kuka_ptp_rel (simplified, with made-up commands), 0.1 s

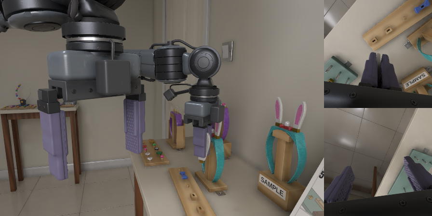R joints 27 -14 -25 68 -1 -99 30, 532 25 259, 0 0 -100, 0 100 0, 94. L joints 10 2 4 82 25 -93 -22, 482 321 167, 0 0 -100, -12 99 0, 10. Torso joints 636. Base. Camera 775 -108 366, -70 69 -18, 71 71 0

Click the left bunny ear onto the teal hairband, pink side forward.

L: PTP_REL {A1 -0.16, A2 0.97, A3 -1.15, A4 1.44, A5 3.71, A6 -1.61, A7 5.15}
L: GRIP(0.0)
